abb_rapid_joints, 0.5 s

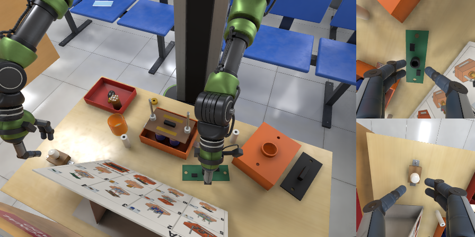R joints 9 38 32 15 -35 156, 707 -308 119, -6 -1 -100, -99 -10 6, 38, tips 0 -28 145, 12 26 147, -12 27 147. L joints -6 22 48 -18 -37 -150, 620 182 54, -6 -1 -100, 97 22 -7, 37, tips 0 28 146, 12 -27 146, -12 -27 146. Torso joints 805. Base. Camera 888 181 693, -54 -17 -82, -27 96 -2
T_ROB_R: MoveAbsJ [9.1,38.4,32.2,14.7,-35.5,155.9], vmax, fine, tool0;
T_ROB_R: g_MoveTo 37.5;
T_ROB_R: Set_thumb [0.0,-28.1,145.2];
T_ROB_R: Set_index [11.5,26.5,146.7];
T_ROB_R: Set_middle [-11.5,26.6,146.9];
T_ROB_L: MoveAbsJ [-6.0,22.0,48.3,-18.4,-36.8,-150.0], vmax, fine, tool0;
T_ROB_L: g_MoveTo 37.5;
T_ROB_L: Set_thumb [0.0,27.7,145.6];
T_ROB_L: Set_index [11.5,-26.9,146.3];
T_ROB_L: Set_middle [-11.5,-26.8,146.5];
Set_torso [805.1];
Set_base [0.0,0.0,0.0];

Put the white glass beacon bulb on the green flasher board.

T_ROB_R: MoveAbsJ [9.1,39.0,30.5,15.0,-34.4,155.5], vmax, fine, tool0;
T_ROB_R: g_MoveTo 37.2;
T_ROB_R: Set_index [11.5,26.1,146.7];
T_ROB_R: Set_middle [-11.5,26.7,146.9];
T_ROB_L: MoveAbsJ [-6.0,21.0,51.7,-17.5,-39.1,-151.2], vmax, fine, tool0;
T_ROB_L: g_MoveTo 37.3;
T_ROB_L: Set_thumb [0.0,28.0,145.6];
T_ROB_L: Set_index [11.5,-26.9,146.2];
T_ROB_L: Set_middle [-11.5,-26.9,146.4];
Set_torso [794.9];
